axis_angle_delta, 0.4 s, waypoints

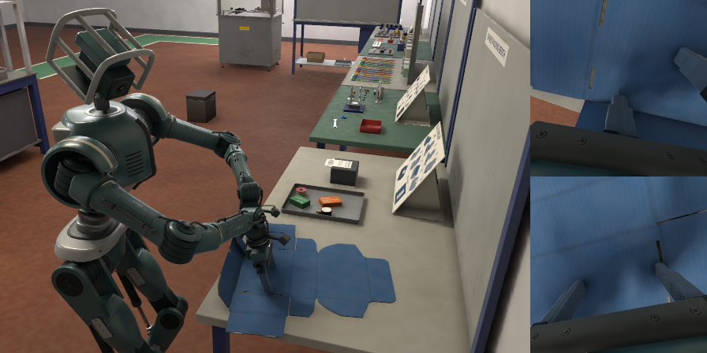R 514 -49 17, 27 0 -96, -1 -100 0, 109. L 432 75 26, 1 -1 -100, 4 -100 1, 0. Base. Camera 631 -1226 903, -11 90 -42, 99 12 1

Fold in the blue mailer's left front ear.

right position: -0.2 -0.6 -2.2; rotation: 0.61 0.78 0.13 1.2; gripper: 11.0
left position: -0.5 -0.4 -0.2; rotation: 0.23 0.95 -0.19 0.7
base: 0.0 0.0 0.0
